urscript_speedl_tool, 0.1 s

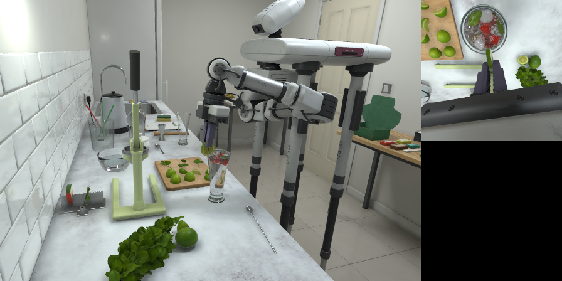R 1 265 831, -11 99 -8, 55 -1 -83, 7. Base. Camera 1376, 1 30 96, 100 -4 0

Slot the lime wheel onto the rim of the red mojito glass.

speedl(in_tool([0.008, 0.003, 0.021, 0.00, 0.00, 0.00]), a=5)
rq_move(237)
set_base([0.000, 0.000, 0.00])
